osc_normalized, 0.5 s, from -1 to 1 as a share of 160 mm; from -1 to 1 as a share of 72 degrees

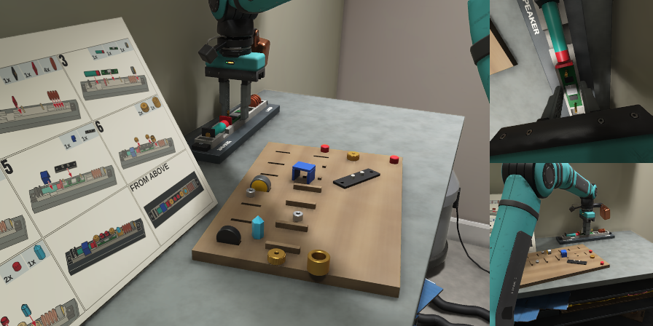R 857 -342 45, 0 0 -100, 95 30 0, 32. Camera 218 395 358, 58 -71 -40, -77 -64 1

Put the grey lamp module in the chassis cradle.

[-0.063, 0.056, 0.237, 0.001, 0.001, 0.004, 0.42]
